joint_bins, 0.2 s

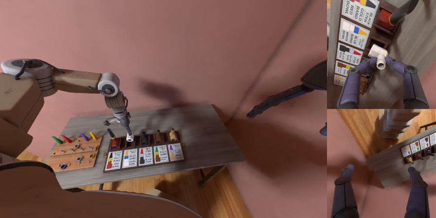R joints 151 18 -121 100 -72 55 75, 344 -192 448, 0 0 -100, 0 100 0, 126, tips 0 -74 146, 0 74 147. L joints 92 50 -110 107 -72 -5 20, 354 340 118, 0 0 -100, 59 81 0, 15, tips 0 15 145, 0 -16 146. Torso joints 640. Base. Head 20 45. Camera 92 29 652, 66 24 -71, 34 -94 0

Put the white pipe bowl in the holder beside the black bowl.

128 128 128 128 128 128 128 255 128 128 128 128 128 128 126 131 129 136 128 124 144 1 128 132 130 128 122 132 128 128 128 128 128 128
